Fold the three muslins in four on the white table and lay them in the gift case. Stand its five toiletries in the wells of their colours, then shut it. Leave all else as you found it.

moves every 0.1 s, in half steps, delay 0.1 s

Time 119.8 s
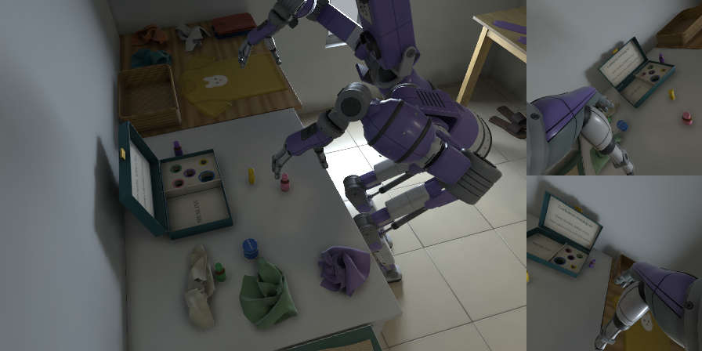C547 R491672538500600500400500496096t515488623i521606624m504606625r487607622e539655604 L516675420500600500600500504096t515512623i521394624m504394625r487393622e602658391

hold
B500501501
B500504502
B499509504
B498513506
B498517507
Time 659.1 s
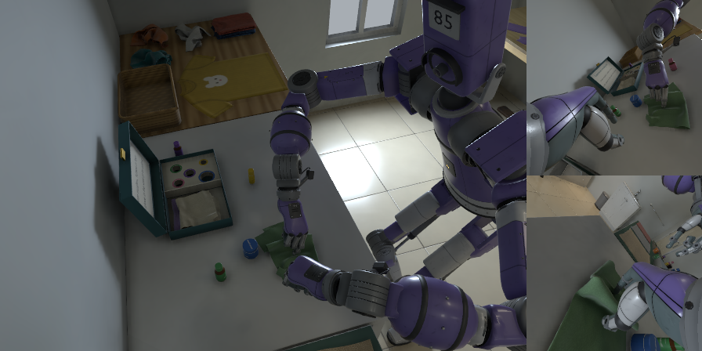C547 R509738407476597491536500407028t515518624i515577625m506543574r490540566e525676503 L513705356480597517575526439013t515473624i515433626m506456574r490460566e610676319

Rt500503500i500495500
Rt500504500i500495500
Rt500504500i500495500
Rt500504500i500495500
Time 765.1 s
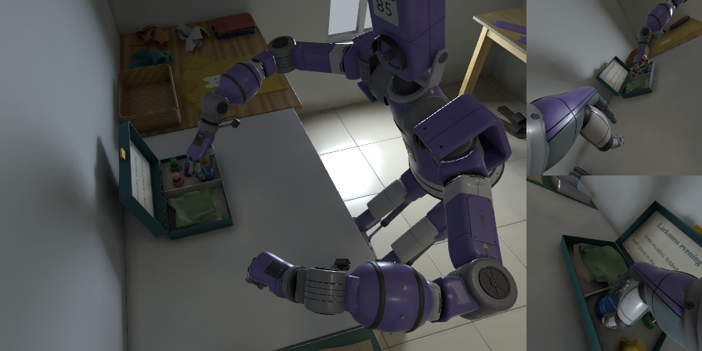C547 R443731474500600500440500420035t516519625i524569625m506569625r490543556e510669543 L493697354480597517575526439013t515473624i515433626m506456574r490460566e591672334

hold
R500500500
hold
Rt500512498i499494499m500494498
Rt500504499i500498499m500498499
Rt500499500i500501500m500501500
Rt500499500i500501500m500501500
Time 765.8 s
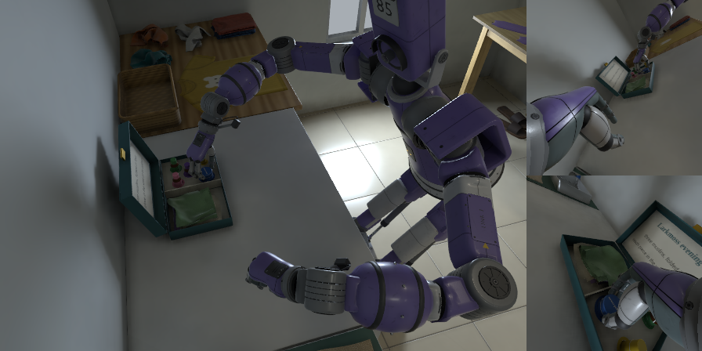C547 R443731474500600500440500420036t515519625i524569625m506570625r490543556e510669543 L493697354480597517575526439013t515473624i515433626m506456574r490460566e591672334

Rt500499500i500502500m500502500
Rt500498500i500502500m500502500
Rt500495500i500506500m500506500r500499502
Ri500508500m500507500r500499505
Rt500498500r500499505
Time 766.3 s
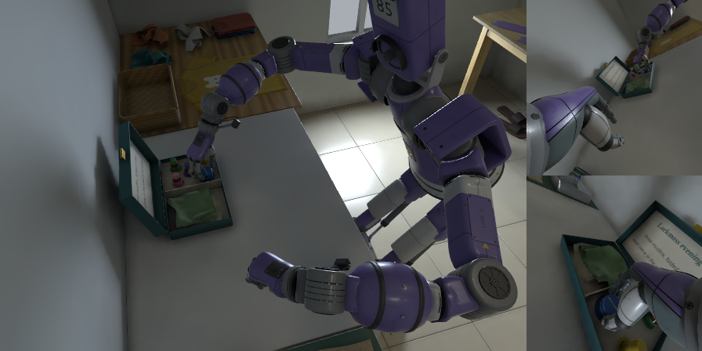C547 R443731474500600500440500420044t515515625i524573625m506574626r490543556e510669543 L493697354480597517575526439013t515473624i515433626m506456574r490460566e591672334

Rt500501500r500499505
Rr500499505
Rr500499504
Rr500499503
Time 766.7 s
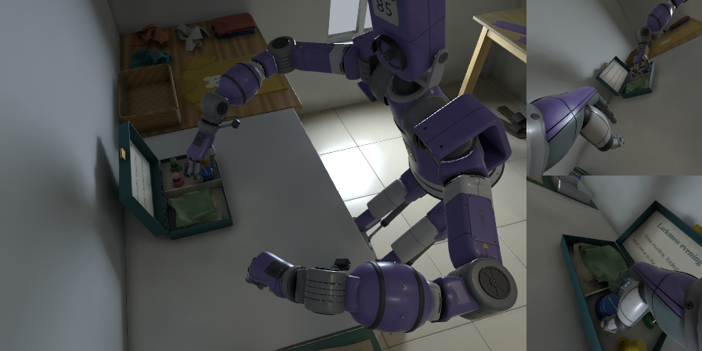C547 R443731474500600500440500420051t515514625i524580625m506579626r490541563e510669543 L493697354480597517575526439013t515473624i515433626m506456574r490460566e591672334

hold
hold
hold
R500478500
R500454500
